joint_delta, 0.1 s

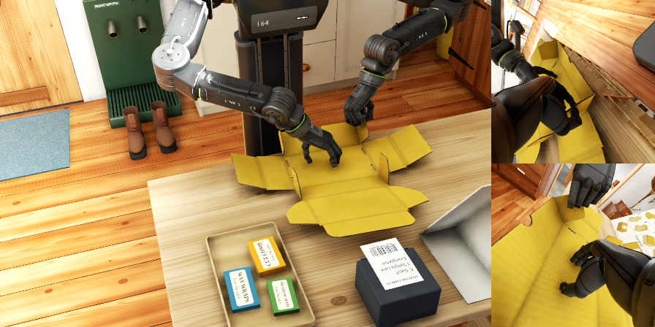R joints 71 30 -88 87 90 -47 -27, 521 -11 14, 0 1 -100, 21 98 1, 44, tips 13 14 103, 17 70 105, 4 71 105, -11 73 102, -24 74 91. L joints 77 51 -91 117 73 -56 -22, 462 120 55, 24 23 -95, -10 97 21, 0, tips 15 -31 90, 16 -44 92, 6 -37 55, -8 -33 49, -18 -33 44. Torso joints 670. Base. Camera 1597 -351 896, -78 11 -62, 19 98 -7

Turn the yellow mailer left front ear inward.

R493497497491500502492507t500493501i501501500m500500500r500500500 L516444502385630464433500t502482489i504517487m500500499r500500499l500499499
